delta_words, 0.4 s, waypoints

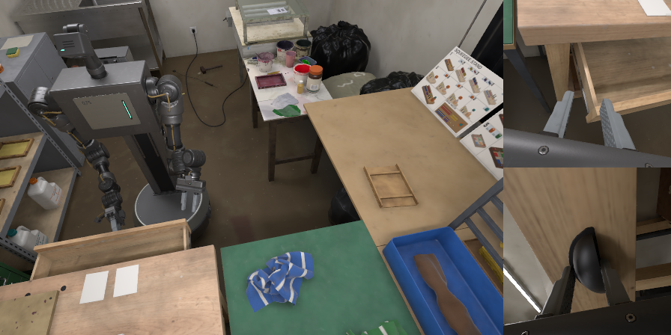R -639 1094 529, 43 -3 -90, 1 100 -3, 33. L -295 957 575, -15 69 -70, -98 0 21, 35. Base. Camera 1864, -3 77 63, 100 4 0

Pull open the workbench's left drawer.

R left 10 down 3 away 51 tipaway 0 close 33 L away 1 B500500500
